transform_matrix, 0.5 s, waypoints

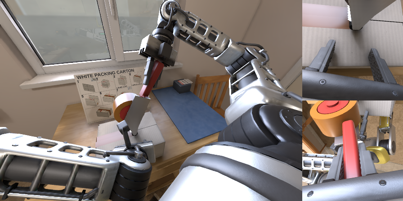R 323 -251 350, -22 55 -80, -33 -82 -48, 22. L 290 -146 140, 59 -37 -72, -53 -85 0, 60. Base. Head -42 38. Camera 103 -57 506, 59 -53 -62, -67 -74 0
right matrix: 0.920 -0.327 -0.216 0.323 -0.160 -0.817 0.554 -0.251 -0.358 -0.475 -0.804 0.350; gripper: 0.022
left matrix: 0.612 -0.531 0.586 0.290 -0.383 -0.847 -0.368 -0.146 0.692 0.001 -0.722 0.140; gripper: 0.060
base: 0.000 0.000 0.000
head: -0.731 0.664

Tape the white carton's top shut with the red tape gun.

right matrix: 0.930 -0.307 -0.201 0.285 -0.123 -0.776 0.618 -0.347 -0.346 -0.551 -0.760 0.336; gripper: 0.000
left matrix: 0.620 -0.533 0.576 0.291 -0.392 -0.846 -0.361 -0.146 0.680 -0.002 -0.733 0.135
head: -0.727 0.664
